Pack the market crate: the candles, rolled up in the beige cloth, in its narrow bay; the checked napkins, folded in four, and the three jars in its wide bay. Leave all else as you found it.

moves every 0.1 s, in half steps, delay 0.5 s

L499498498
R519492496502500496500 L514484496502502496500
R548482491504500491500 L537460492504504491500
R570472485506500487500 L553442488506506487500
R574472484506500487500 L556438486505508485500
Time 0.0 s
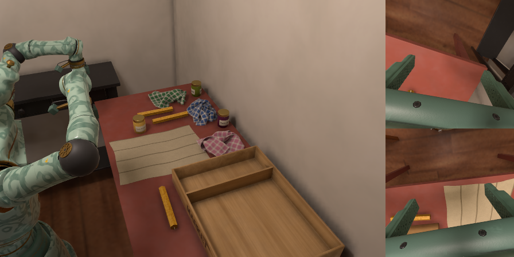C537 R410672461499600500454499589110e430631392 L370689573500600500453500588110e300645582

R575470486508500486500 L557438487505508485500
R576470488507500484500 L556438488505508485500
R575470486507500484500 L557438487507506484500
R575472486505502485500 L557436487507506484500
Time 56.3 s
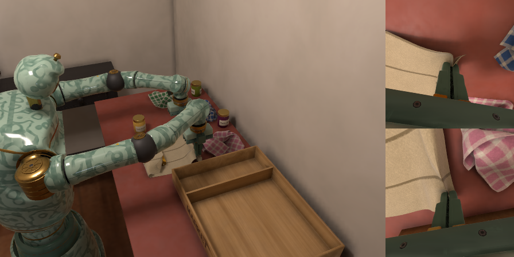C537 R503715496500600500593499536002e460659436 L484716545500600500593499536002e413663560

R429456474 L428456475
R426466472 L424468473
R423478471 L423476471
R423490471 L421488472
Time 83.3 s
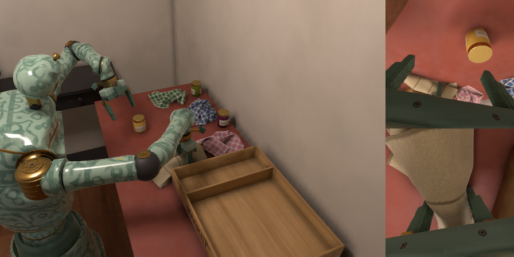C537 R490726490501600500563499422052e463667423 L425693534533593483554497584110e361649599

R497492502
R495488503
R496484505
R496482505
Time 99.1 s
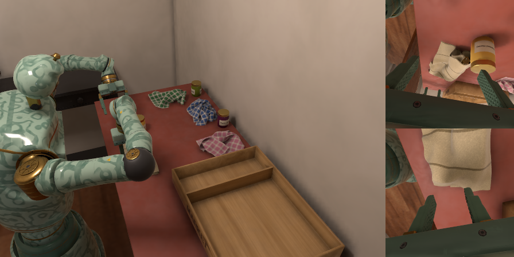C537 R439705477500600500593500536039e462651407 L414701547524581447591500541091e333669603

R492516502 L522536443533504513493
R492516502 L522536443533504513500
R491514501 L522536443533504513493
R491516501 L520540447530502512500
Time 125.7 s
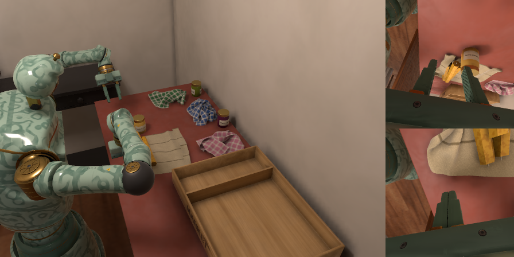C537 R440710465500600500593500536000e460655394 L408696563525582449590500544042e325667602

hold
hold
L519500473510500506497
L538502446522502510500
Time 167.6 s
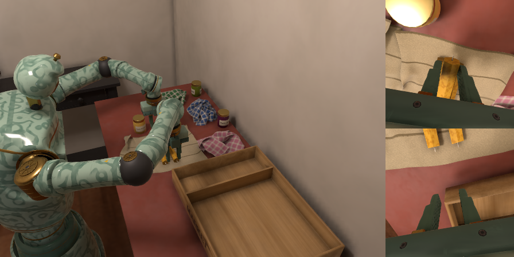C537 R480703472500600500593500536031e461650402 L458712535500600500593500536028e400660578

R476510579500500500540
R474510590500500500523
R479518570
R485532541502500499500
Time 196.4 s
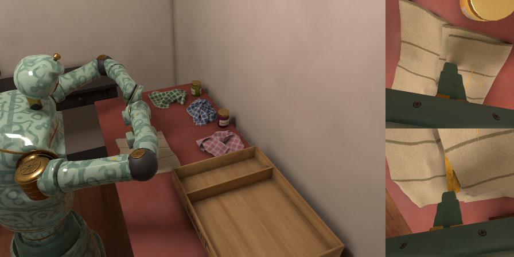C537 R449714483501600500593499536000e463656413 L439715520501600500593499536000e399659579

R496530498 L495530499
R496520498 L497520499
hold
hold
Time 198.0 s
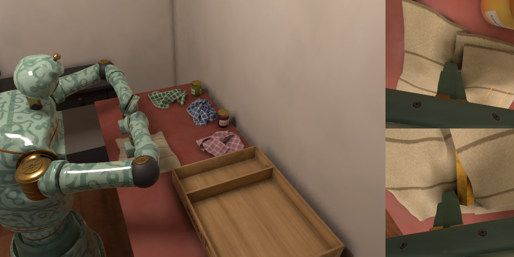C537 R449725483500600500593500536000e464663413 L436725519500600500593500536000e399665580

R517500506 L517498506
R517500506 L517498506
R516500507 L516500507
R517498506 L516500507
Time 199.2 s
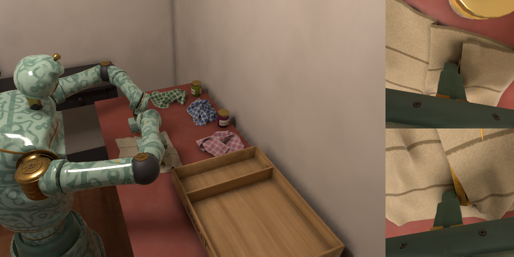C537 R459725487500600500593500536000e464663415 L446726523500600500593500536000e400666579

hold
hold
hold
R495492499 L495492499
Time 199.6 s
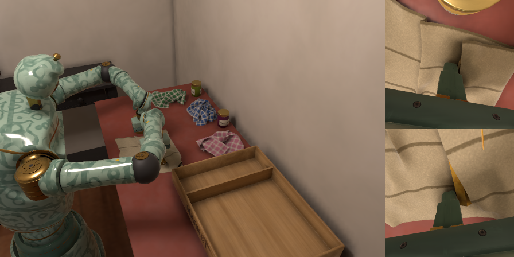C537 R462725488500600500593500536000e464662416 L449726524500600500593500536000e401667578

R491486496 L491486496
R488480495 L488482495
R488480495 L488482495
R483472494 L479474496
R475462489 L468464498
R470456488 L462456499
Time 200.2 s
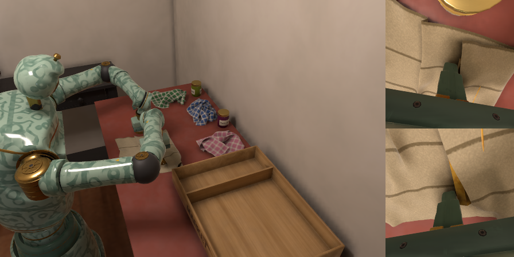C537 R461724488500600501593500536000e464662416 L448724523500600500593500536000e401666578

R465460488 L460458498
R448478482 L446476495
R428494472 L429496493
R416502468 L419504492e474500522
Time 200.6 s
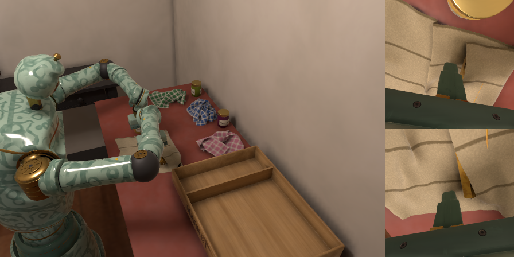C537 R458720487500600501593500536000e464660415 L445720523500600500593500536000e400663579

R421504468 L422506493
R448504479 L449504495
R479502492
hold
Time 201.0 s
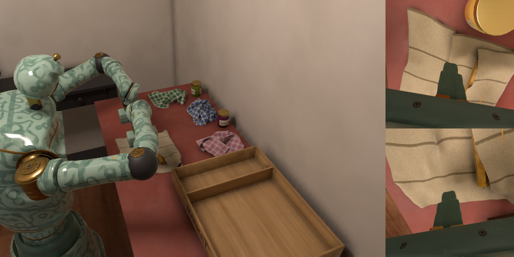C537 R447713483500600500593500536000e463656412 L433714522501600500593499536000e394657583

hold
R496510498500500500540 L496510500500500500540
R494522497500500500540 L491522505500500500540
R493528495500500500539 L491528508500500500527
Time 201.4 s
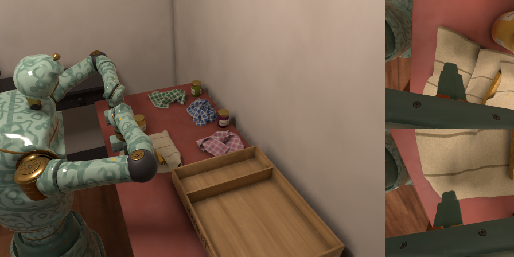C537 R436714479501600500593499536000e463657411 L422715521501600500593499536000e391657586

R494526497 L491528508
R494526494 L491526505
R494526494 L491526505
R496520498 L495520503
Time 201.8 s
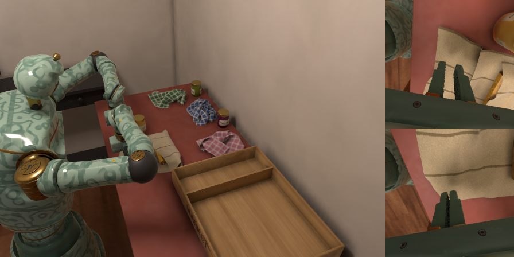C537 R436716478500600500593500536018e463657411 L422716521501600500593499536031e391657586

R497516499 L497516502
R499512498 L498512501
R499512498 L500512500
R500512500 L499512498
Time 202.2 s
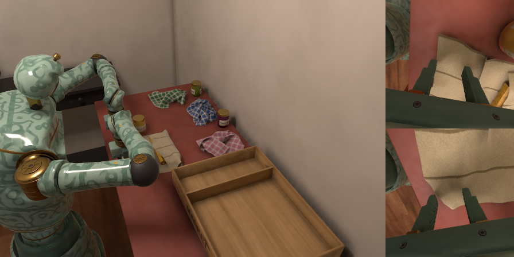C537 R435722477500600500593500536042e464661411 L420722523500600500593500536043e390661588

R500510500 L499512498
R498506501
hold
hold
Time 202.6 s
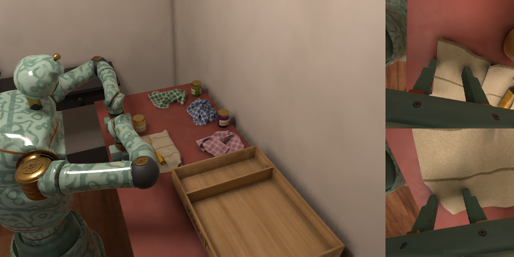C537 R435725477500600500593500536042e464663411 L420726523500600500593500536043e389665588

hold
R500502500500500500497 L500502500500500500497
R502502499
R503502501500500500497 L500502500500500500497
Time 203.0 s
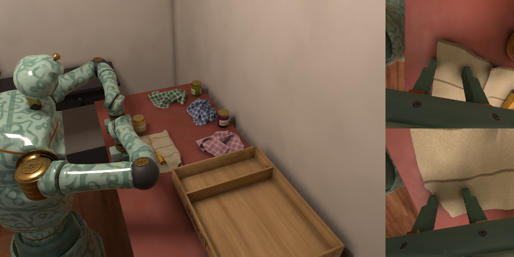C537 R434726477500600500593500536041e464664412 L420727523500600500593500536042e389666588

R503502501
R503502501499500498497 L500502500500500500497
R505502501
R505502501500500500497 L500502500500500500497
hold
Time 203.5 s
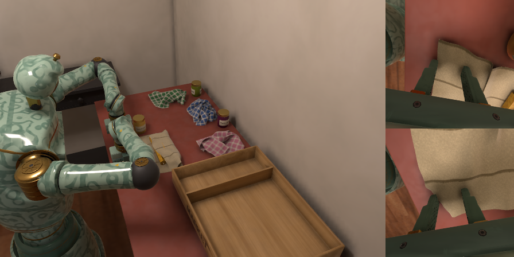C537 R435727477500600500593500536036e464664411 L420727523500600500593500536037e389666588

R503502501502500499497 L500502500500500500497
R503502501
R503502501499500498497 L500502500500500500497
R504502502
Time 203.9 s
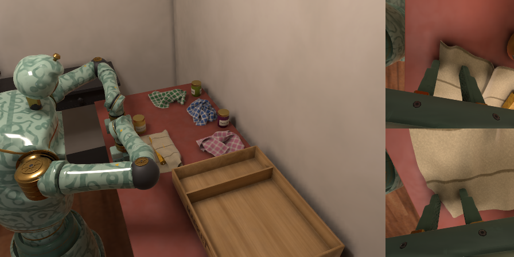C537 R435726478500600500593500536033e464664412 L420727523500600500593500536034e389666588

R505502501500500500497 L500502500500500500497
hold
R503502501500500500497 L500502500500500500497
R503502501
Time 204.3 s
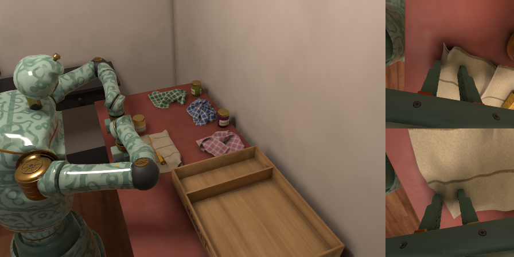C537 R436727478500600501593500536024e464664411 L420727523500600500593500536025e390666588

R503502501499500498497 L498502501500500500497
hold
R499502498500500500497 L500502500500502500497
hold
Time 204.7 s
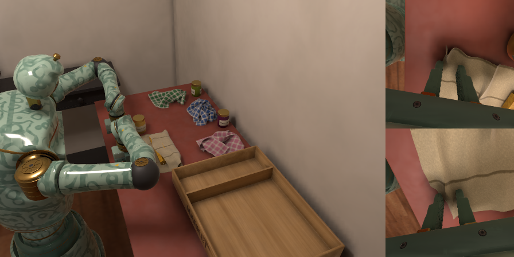C537 R436727478500600500593500536021e464664411 L420727523500600500593500536023e390666588

R500502500500500500497 L500502500500500500497
hold
R500502500500500500497 L500502500500500500496
hold
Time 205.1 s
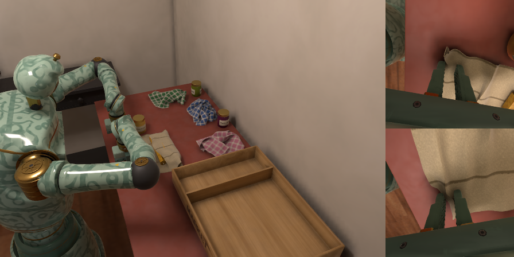C537 R437726478500600500593500536016e464664412 L420727523500600500593500536017e389666588

R499502498500500500497 L500502500500500500497
hold
L498502501500500500497
hold
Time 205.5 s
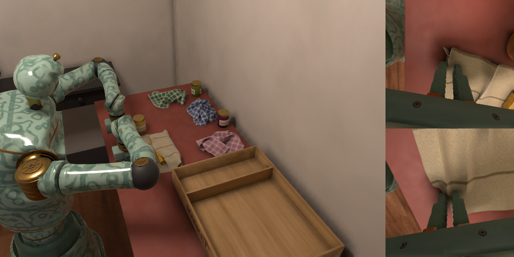C537 R437726478500600500593500536005e464664411 L420727523500600500593500536007e390666588

hold
R498498497497502499504 L496498498500500500504
R497494495 L493494495
R495492496500500500500 L490490494
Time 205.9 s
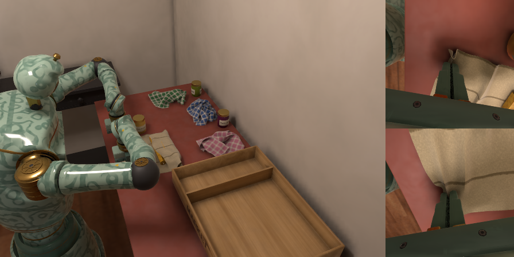C537 R437726478500600501593500536002e464664411 L420727523500600500593500536002e389666588

R495488496 L490488494
R496488498 L490488494
R496490498 L490488494
R497494499
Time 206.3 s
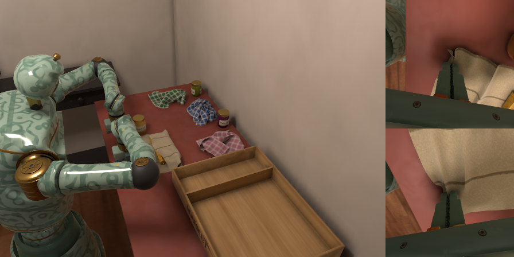C537 R437726478500600500594500535003e464663411 L419727523500600500593500536002e390665588

R499496498
hold
L499500498
R500496500 L499496498
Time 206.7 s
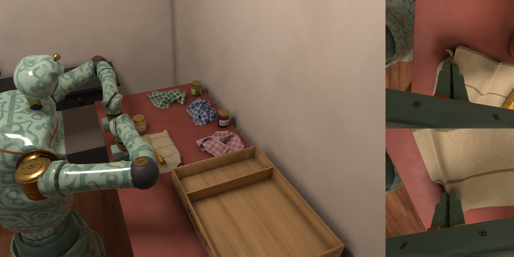C537 R436724477500600500593500536003e464662411 L417725522500600500593500536002e390663588

R504484500 L503482498
R511468498 L511466498
R515452498 L517448502
R522438501 L521436504
R529432506 L530428508
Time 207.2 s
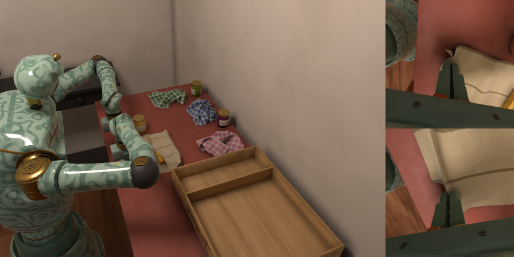C537 R436724477500600500593500536003e464662411 L417724522500600500593500536002e390663588

R537434511 L539430512
R545440513 L549436516
R551446516 L554442517502500499500
R557454518 L559450519
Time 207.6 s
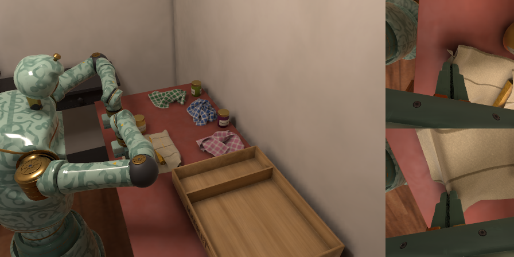C537 R438718477500600500593500536003e463659409 L419718521500600500593500536002e390658587

R562462519499500498500 L565460520
R567472519 L569470522
R566482522 L570482524
R566492522 L571492523
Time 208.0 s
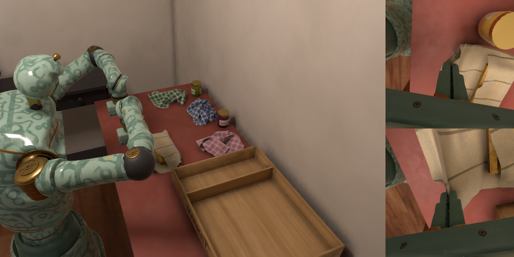C537 R447703479500600501593500536003e461649408 L429702524500600499593501536002e390648584

R565498520 L570502524
R565508520499500498500 L567510523
R560518520 L565518524
R556528521 L563528524
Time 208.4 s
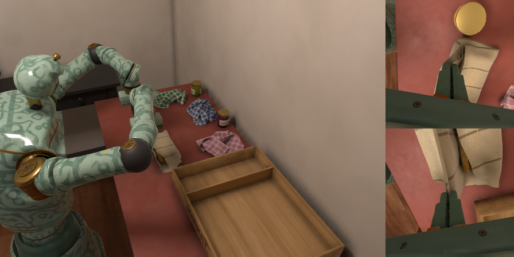C537 R460696484500600500593500536003e460645412 L442695528499600500593501536002e394646580

R552534521 L557538522
R548540518 L549544520
R541546515 L543550519
R533550513 L536554514
